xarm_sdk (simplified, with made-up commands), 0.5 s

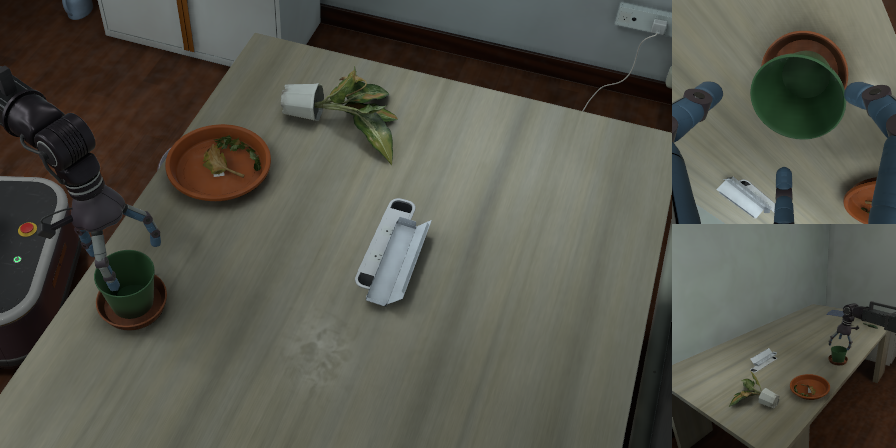R 643 -465 138, 21 -16 -96, -4 98 -18, 114, tips 0 -66 146, 56 33 146, -56 33 147. Camera 1061 -1453 1389, -3 65 -76, 100 4 0
arm.set_servo_cartesian([643.2, -465.2, 138.2, -169.6, 11.6, -175.4])
arm.set_gripper_position(685)
arm.move_thumb(0.0, -65.6, 146.4)
arm.move_index(56.1, 32.5, 146.4)
arm.move_middle(-56.4, 32.7, 146.6)

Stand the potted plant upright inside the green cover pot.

arm.set_servo_cartesian([643.1, -465.2, 138.3, -169.6, 11.7, -175.4])
arm.set_gripper_position(632)
arm.move_thumb(0.0, -46.9, 146.8)
arm.move_index(57.3, 33.1, 146.4)
arm.move_middle(-57.6, 33.2, 146.6)
